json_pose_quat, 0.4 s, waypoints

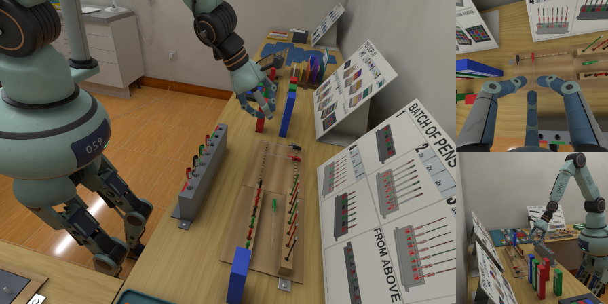R 529 136 950, 58 9 -81, -47 -77 -43, 22, tips 0 -19 147, 16 10 147, -17 10 147. Base. Camera 548 -459 1270, -15 77 -62, 97 24 6
{"arm": {"position": [0.529, 0.136, 0.950], "rotation": [0.144, -0.902, 0.305, -0.271], "gripper": 0.022, "thumb": [0.000, -0.019, 0.147], "index": [0.016, 0.010, 0.147], "middle": [-0.017, 0.010, 0.147]}, "base": [0.000, 0.000, 0.000]}

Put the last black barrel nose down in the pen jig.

{"arm": {"position": [0.581, 0.175, 0.913], "rotation": [0.112, -0.980, 0.134, -0.095]}}
